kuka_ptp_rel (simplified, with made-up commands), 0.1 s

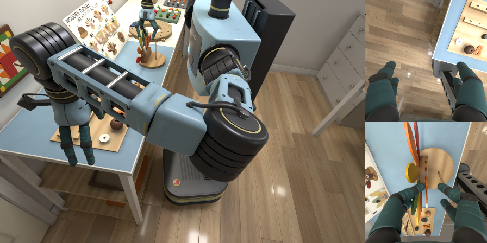R joints 99 117 -96 122 -82 89 20, 292 -455 938, 5 18 -98, -97 25 0, 23, tips 19 -10 131, 19 29 131, -19 38 131, -19 -38 131. L joints 141 70 -124 107 -71 99 -56, 420 343 1073, 0 0 -100, 0 -100 0, 112, tips 19 66 131, 19 -66 131, -19 -66 131, -19 66 131. Torso joints 669. Base. Camera 258 643 1468, -13 -64 -75, -99 11 8

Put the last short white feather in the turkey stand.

R: PTP_REL {A1 0.33, A2 -0.59, A3 2.39, A4 -0.62, A5 1.27, A6 2.35, A7 0.42}
R: GRIP(23.7)
